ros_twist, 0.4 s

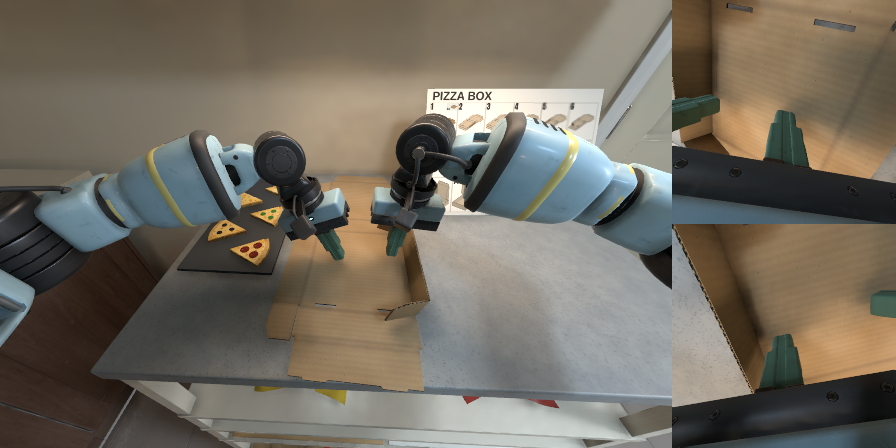R 552 -91 37, 0 7 -100, 6 100 7, 0. L 538 16 35, -2 -42 -91, 6 91 -42, 0. Base. Head 3 39. Camera 225 4 360, 78 4 -63, 5 -100 0

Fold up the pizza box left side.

right_twist: {linear: {x: -0.027, y: 0.047, z: 0.002}, angular: {x: 0.63, y: -0.04, z: 0.00}}
right_gripper: {position: 0.000}
left_twist: {linear: {x: 0.011, y: 0.166, z: 0.062}, angular: {x: 0.66, y: -0.03, z: 0.00}}
left_gripper: {position: 0.000}
cmd_vel: {linear: {x: 0.000, y: 0.000}, angular: {z: 0.000}}
head: {pan: 0.00, tilt: 0.00}
